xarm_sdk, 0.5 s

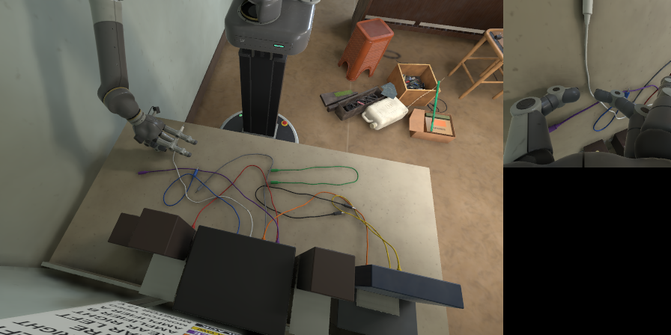R 481 -283 31, 9 36 -93, 1 93 36, 22, tips 0 -24 158, 30 124 157, 0 22 160, -30 125 157. Base. Camera 876 158 863, -42 -10 -90, -22 98 0
arm.set_servo_cartesian([481.4, -283.0, 31.0, 158.7, 4.7, 177.7])
arm.set_gripper_position(124)
arm.move_thumb(0.0, -23.9, 157.7)
arm.move_index(30.3, 124.1, 157.4)
arm.move_middle(0.0, 21.6, 159.9)
arm.move_ring(-30.3, 124.8, 156.8)
base.move(0.0, 0.0, 0.0)

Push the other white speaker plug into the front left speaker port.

arm.set_servo_cartesian([481.6, -283.3, 53.4, 158.8, 4.7, 177.7])
arm.set_gripper_position(123)
arm.move_thumb(0.0, -24.4, 157.5)
arm.move_index(30.3, 124.7, 157.5)
arm.move_middle(0.0, 21.4, 160.0)
arm.move_ring(-30.3, 125.7, 156.6)
base.move(0.3, 0.0, 0.0)
